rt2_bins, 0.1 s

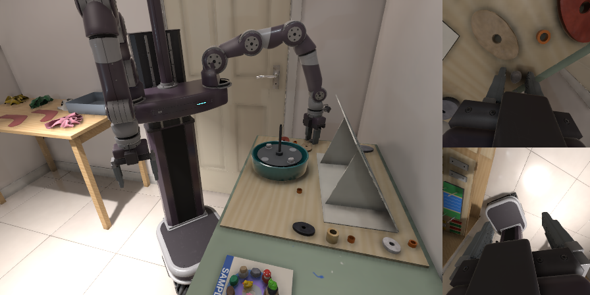R 346 -237 935, 0 0 -100, -17 -98 0, 94. L 283 560 823, 0 0 -100, -100 8 0, 39. Base. Camera 1044 -270 1367, -80 37 -47, 45 89 -6

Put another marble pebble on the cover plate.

0 128 128 128 128 128 128 0 128 128 128 128 128 128 253 128 128 128
